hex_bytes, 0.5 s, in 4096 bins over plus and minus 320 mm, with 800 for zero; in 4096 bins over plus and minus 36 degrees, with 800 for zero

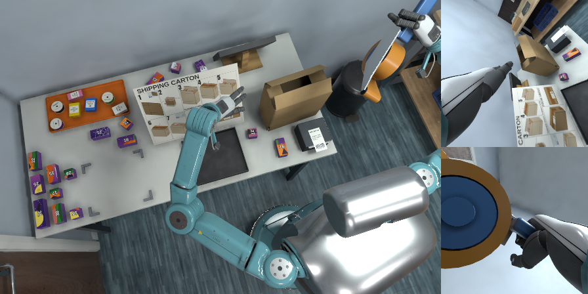R 460 782 616, -77 22 60, -37 -92 -14, 0, tips 1 31 121, 16 38 71, 6 39 68. L -18 1017 439, -24 93 29, -76 0 -65, 29, tips 56 -104 74, 27 -144 97, 4 -153 102. Base. Camera 2226, -1 96 30, 100 1 0

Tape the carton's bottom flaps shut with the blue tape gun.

6718C551A6B64E98C7FFF800800800800800800800800800800800800800800800B17800800800800800800800800800800800800
